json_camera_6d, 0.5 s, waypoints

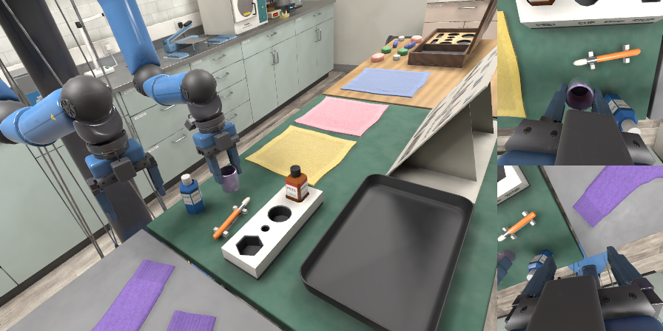R -230 73 612, 15 82 56, -79 44 -43, 94. L -52 20 749, 26 87 42, -79 44 -42, 46. Base. Camera 507, -15 -82 -56
{"right": {"position": [-0.230, 0.073, 0.612], "rotation": [0.593, 0.374, -0.713, -0.790, 0.439, -0.428], "gripper": 0.094}, "left": {"position": [-0.052, 0.020, 0.749], "rotation": [0.553, 0.226, -0.802, -0.793, 0.439, -0.423], "gripper": 0.046}, "base": [0.000, 0.000, 0.000]}

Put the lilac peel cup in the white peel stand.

{"right": {"position": [-0.230, 0.073, 0.612], "rotation": [0.594, 0.374, -0.713, -0.790, 0.439, -0.428], "gripper": 0.094}, "left": {"position": [0.047, 0.042, 0.629], "rotation": [0.537, 0.239, -0.809, -0.806, 0.430, -0.408], "gripper": 0.043}, "base": [0.000, 0.000, 0.000]}
